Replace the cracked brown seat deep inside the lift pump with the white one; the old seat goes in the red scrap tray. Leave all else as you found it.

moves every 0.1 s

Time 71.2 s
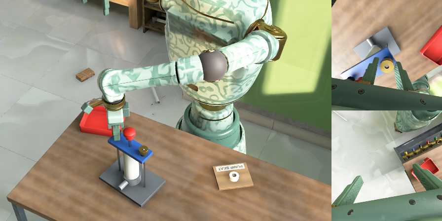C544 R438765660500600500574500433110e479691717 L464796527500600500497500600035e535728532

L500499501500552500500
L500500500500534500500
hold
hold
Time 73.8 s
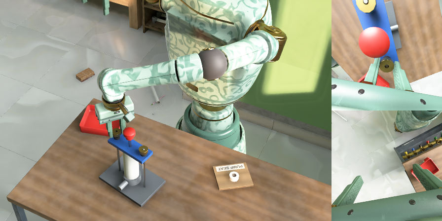C544 R438765660500600500574500433110e479691717 L464796528500600499412500452029e535727533

L500499500500446501500
L500500500501446501500
L501500500501445500500
L501499500500449500500
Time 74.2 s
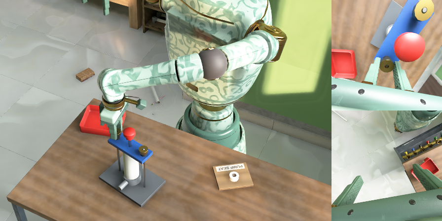C544 R438765660500600500574500433110e479691717 L464796527500600500465500406029e535727533

L500498500500466500500
L500497501
L501498500500498500500
hold
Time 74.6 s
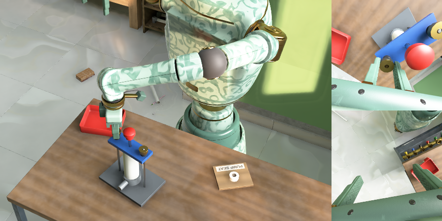C544 R438765660500600500574500433110e479691717 L464795528500600500505500400029e535726533

hold
L500499501
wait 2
L500490500
L500480499500502500500
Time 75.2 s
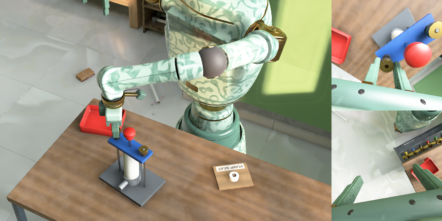C544 R438765660500600500574500433110e479691717 L464792527500600500504500400029e535726533

L500474497500516500500
L499473494500532500500
L502472484500543500500
L508475474500548500500
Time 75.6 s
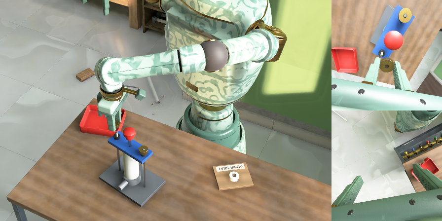C544 R438765660500600500574500433110e479691717 L464781522500600500455500410029e535722535

L518484465499547500500
L528494460499544500500
L534505460500539499500
L536512461500536499500
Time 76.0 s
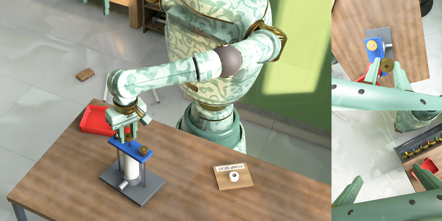C544 R438765660500600499574500433110e479691717 L476780505500600500411500454029e544721528

L536518465500532500500
L537522467499530500500
L537526470499530500500
L536530474500530500500
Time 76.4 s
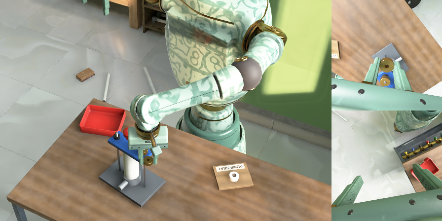C544 R438765660500600499574500433110e479691717 L490789493500600500400500493029e557724519

L535534477500530499500
L533538481500531499500
L528543487500533500500
L523547494500535500500
